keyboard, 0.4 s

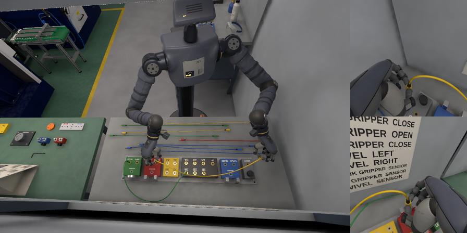R -165 818 191, 25 88 -40, -73 -11 -67, 2, tips 18 34 106, 18 57 108, 6 45 62, -10 43 55, -22 42 50. L 367 817 198, -21 88 -42, -79 10 60, 2, tips 17 -35 106, 18 -58 109, 7 -46 62, -10 -43 55, -22 -42 51. Base. Camera 1053, -7 87 49, 100 8 0

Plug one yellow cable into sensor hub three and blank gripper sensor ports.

R> d19 f12 s17 k5 e7 l10 x2 L> a43 f12 s38 k6 q4 j9 x2
